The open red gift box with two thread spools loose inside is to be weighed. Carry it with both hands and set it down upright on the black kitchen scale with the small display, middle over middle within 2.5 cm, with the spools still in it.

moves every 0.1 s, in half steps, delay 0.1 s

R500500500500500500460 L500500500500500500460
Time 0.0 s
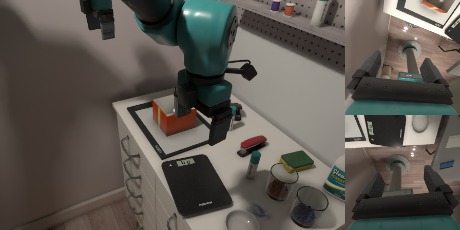C536 R515585357500600501557500418094 L447574461500600500558500419094

R499504511500500500460 L507506503500500500460
R501510527502500501460 L519516507498500499460
R503522552505502503460 L534530513495502497460
R502530576507504503460 L549542518493504497460
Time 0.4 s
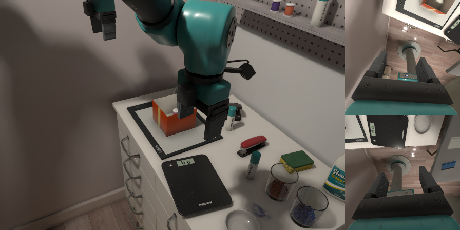C536 R516587363499600503557503418065 L451578462501600498558498418062

R502536591506504505460 L558552522492504498460
R504540597508504506460 L562556524490502498460
R503542598511504505460 L563558525489502495460
R502542600511504505462 L563560525489504495465
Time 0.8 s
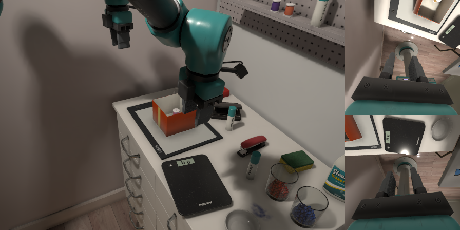C536 R516596384495600508554510416029 L464590468503599490556490417026

R503544598510504507500 L562560524489506495500
R505546595510504507500 L561560521489504495500
R502548596511504505500 L561562521489504495500
R501548598513506506500 L558564522489504495500
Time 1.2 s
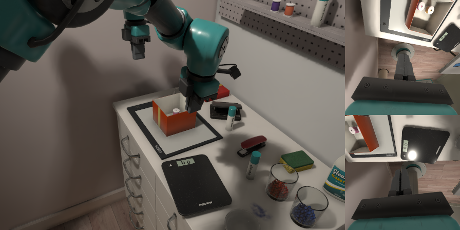C536 R517606405491598516551518416000 L478603473505598482552482417000

R502550596513506506500 L556564522489504495500
R503554594511504505500 L557568520489504495500
R504556588511504505500 L552570517489504495500
R504564588511504505500 L549574518489504495500
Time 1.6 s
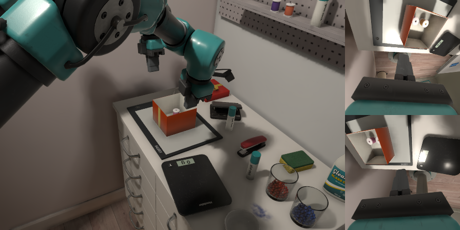C536 R517617426487596524547527416000 L490618477508596473549473417000

R503566574509504504500 L538572513491504496500
R501564560509504504500 L529566509493504497500
R502554538507504503500 L517554506495502497500
R501540518 L507536503496500498500
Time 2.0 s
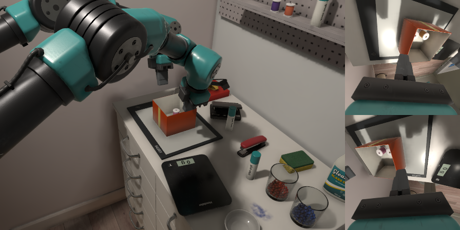C536 R517631439485594530543533416000 L496632479509594467546467418000

R500522504502500501500 L500518500498500499500
R500508500502500501500
L500500500
hold
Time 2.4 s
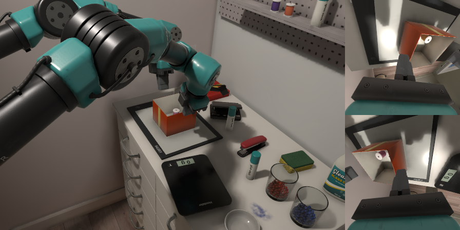C536 R517633440485594531543535417000 L496634479510594466546466418000

hold
R499508502 L501508498
R497522503 L503520495
R496538505 L505538489
R492552507 L507550485
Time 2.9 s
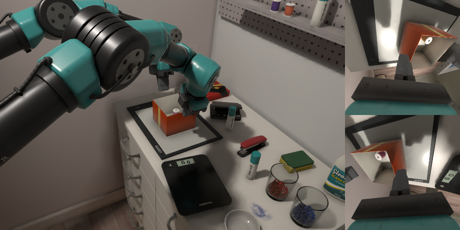C536 R517637440485594531543535417000 L497637479510594466546466418000

R493552510 L507552485
R492544512 L506544487
R494528513 L506528487
R492514512 L508514488
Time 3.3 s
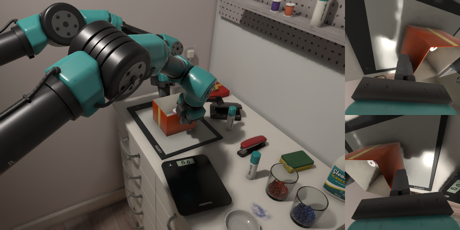C536 R515647442485594531543535417000 L498647475510594466546466418000

R495504511 L507504490
R496500509 L504502491
R496496509 L504496491
R495490506 L504490491
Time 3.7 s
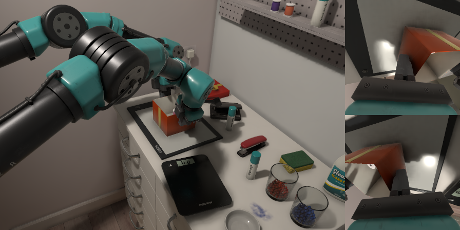C536 R515648444485594531543534416000 L499648474510594467546466418000

R496476505 L503474493
R496458505 L503458493
R495452506 L503454493
R495458506 L503460493
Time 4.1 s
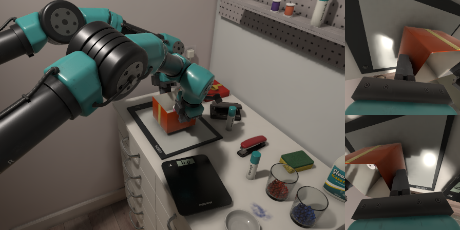C536 R515641444485594530543534416000 L499642474510594467546467418000

R495472506 L503476493
L503488493
hold
hold
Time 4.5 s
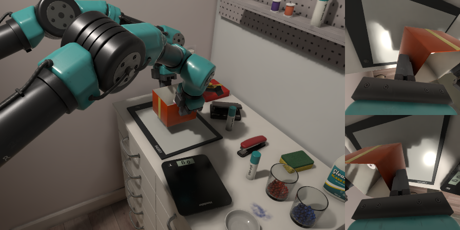C536 R515637444485594530543534416000 L499637474509594467546467418000

R497498503 L504500491
R498498490502502501500 L508500477498502499500
R502500472 L511500461498504499500
R505500447502504501500 L516500437498504499500
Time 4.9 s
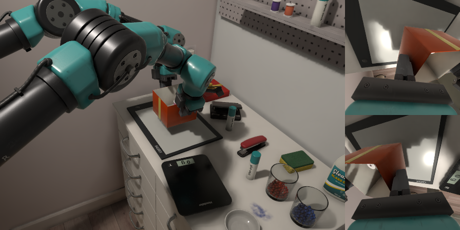C536 R515637440485594530542534416000 L500637471509594467545467417000

R508498425502506501500 L521500417498506499500
R512498413502506501500 L525500403498508499500
R511500408502506501500 L527500398498508499500
R512500402502508501500 L527500394498508499500
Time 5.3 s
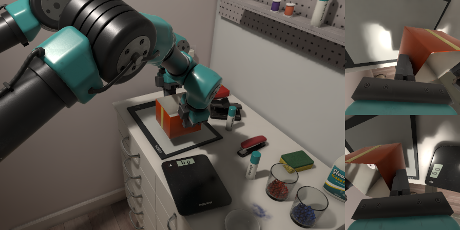C536 R518637421487594532538534414000 L505637453508594467541467415000

R511498404500508500500 L526500395498506499500
R512498402500506500500 L525498393498506499500
R511500404501506503500 L525498393498508499500
R511500404501506503500 L526500395498508499500
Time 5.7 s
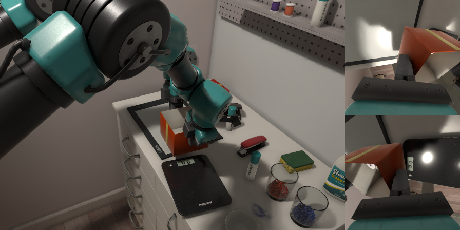C536 R522637400488594532533534412000 L510637432506594466536467413000

R510500406500506500500 L526502395498508499500
R512500407500506500500 L526500395498506499500
R512504407502508501500 L526502395498506499500
R508516420501506503500 L522516409496506498500
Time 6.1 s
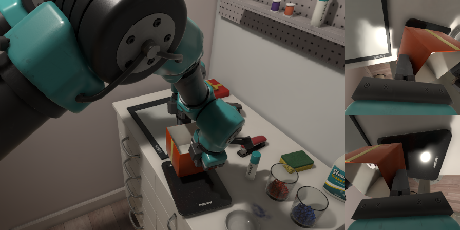C536 R525637379490594533529534411000 L515637411504594466532467411000

R507526433501504503500 L519528421496506498500
R503534460 L511534448
R501534483500502500500 L507532470
R496528498 L505528485
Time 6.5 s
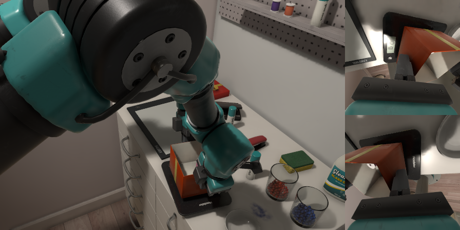C536 R526644368491594533526534410000 L517644401503594466530466411000

R497518503 L503518488
R497508505 L502508492
L502504492
hold
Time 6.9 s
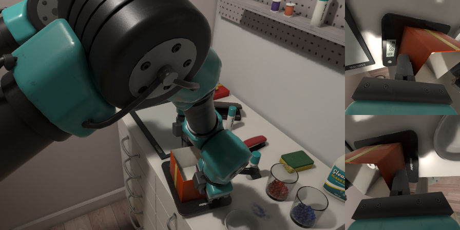C536 R526646367491594533526534410000 L517646400503594466529466411000

hold
R498504499 L501500498
R502502492 L497500505
R502496486 L496492514
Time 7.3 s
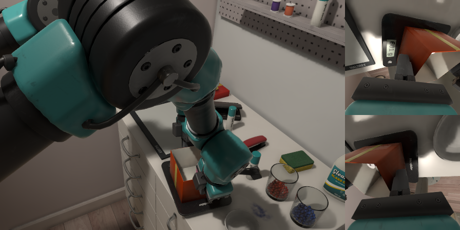C536 R526646367491594533526534410000 L517646401503594465529466411000

R504482482502498501540 L495480520500500500540
R506460478502500501540 L496460522500500500540
R507442475500500500540 L495442524500500500540
R507432475500500500540 L495432524500500500540
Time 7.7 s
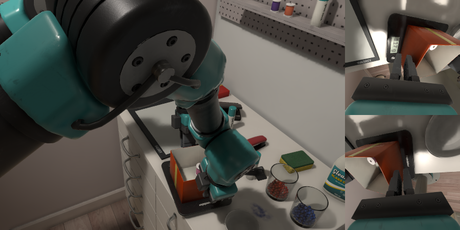C536 R528638362491594534526535410018 L516638405504594465529466411019

R506428477500500500540 L495426524500500500540
R507434481499500502540 L497434521500500500540
R505442485500500500540 L497442516500500500540
R503458488500500500540 L499458513499500502540
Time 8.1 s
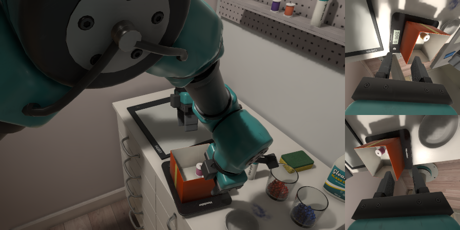C536 R529624358491594534526535410054 L515624410504594465529466411055

R502472492500500500540 L498472508499500502539
R502488496500500500532 L500488504
hold
hold
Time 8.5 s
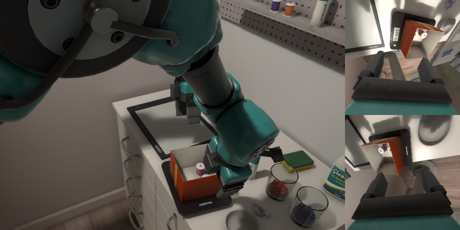C536 R529620357491594534526535410090 L515620411503594465529466411091

hold
hold
hold
hold
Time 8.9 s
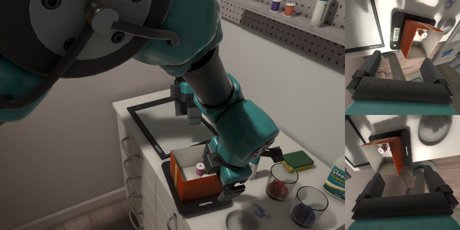C536 R529620357491594534526535410094 L515620411503594465529466411094

hold
hold
hold
hold
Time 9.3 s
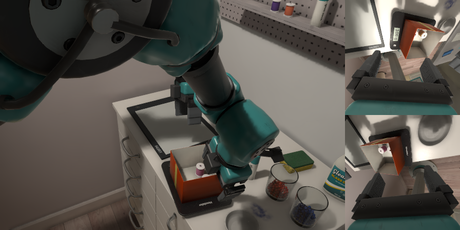C536 R529620357491594534526535410094 L515620411503594465529466411094

done
